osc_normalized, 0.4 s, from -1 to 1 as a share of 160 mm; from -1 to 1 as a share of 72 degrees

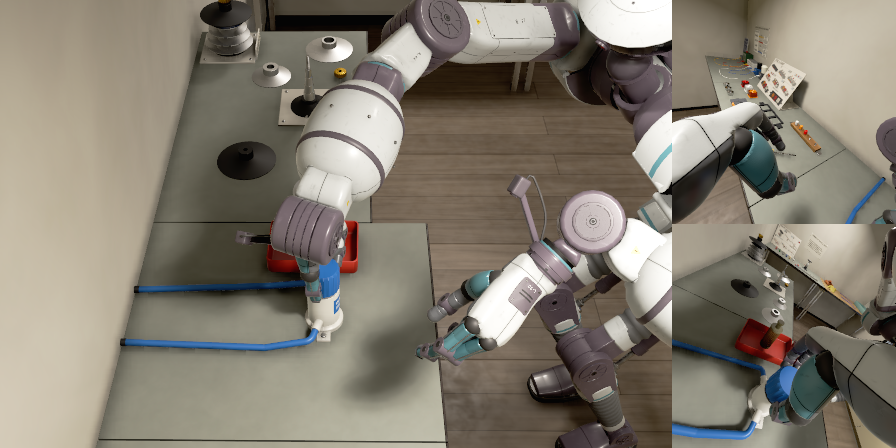R 755 176 115, -2 1 -100, -43 -90 0, 60, tips 21 18 153, 30 98 155, 6 98 154. L 645 427 248, 61 -34 -72, -49 -87 0, 27, tips 21 -26 153, 22 -91 155, 9 -54 93. Camera 898 1057 1114, -13 -70 -70, -98 20 -1

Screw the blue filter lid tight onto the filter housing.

[-0.004, 0.008, 0.007, 0.008, -0.008, 0.658, -0.01, 0.000, 0.000, 0.000, 0.000, 0.000, 0.000, 0.000, 0.000, 0.000, -0.002, 0.003, 0.000, 0.000, 0.000, 0.000, 0.56, 0.000, 0.000, 0.000, 0.000, 0.000, 0.000, 0.000, 0.000, 0.000]
